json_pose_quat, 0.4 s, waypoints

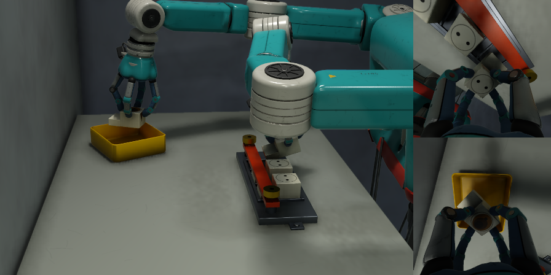R 664 -122 96, 16 -1 -99, -97 17 -16, 40, tips 0 -27 123, 26 0 123, 0 27 123, -27 0 123. L 335 2 83, -16 -10 -98, 98 13 -17, 41, tips 0 27 123, 27 0 123, 0 -27 123, -27 0 123. Base. Camera 448 1200 508, 4 -94 -34, -100 -4 0
{"right": {"position": [0.664, -0.122, 0.096], "rotation": [0.057, -0.640, 0.764, -0.055], "gripper": 0.040, "thumb": [0.000, -0.027, 0.123], "index": [0.026, 0.000, 0.123], "middle": [0.000, 0.027, 0.123], "ring": [-0.027, 0.000, 0.123]}, "left": {"position": [0.335, 0.002, 0.083], "rotation": [0.026, -0.654, -0.750, 0.092], "gripper": 0.041, "thumb": [0.000, 0.027, 0.123], "index": [0.027, 0.000, 0.123], "middle": [0.000, -0.027, 0.123], "ring": [-0.027, 0.000, 0.123]}, "base": [0.000, 0.000, 0.000]}

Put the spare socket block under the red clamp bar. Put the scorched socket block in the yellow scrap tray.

{"right": {"position": [0.666, -0.123, 0.091], "rotation": [0.058, -0.640, 0.764, -0.057], "gripper": 0.026, "thumb": [0.000, -0.011, 0.116], "index": [0.006, 0.000, 0.113], "middle": [-0.002, 0.006, 0.114], "ring": [-0.006, 0.000, 0.113]}, "left": {"position": [0.336, 0.001, 0.081], "rotation": [0.024, -0.655, -0.750, 0.092], "gripper": 0.026, "thumb": [0.000, 0.012, 0.117], "index": [0.006, 0.000, 0.113], "middle": [0.000, -0.004, 0.114], "ring": [-0.004, 0.000, 0.113]}, "base": [0.000, 0.000, -0.001]}
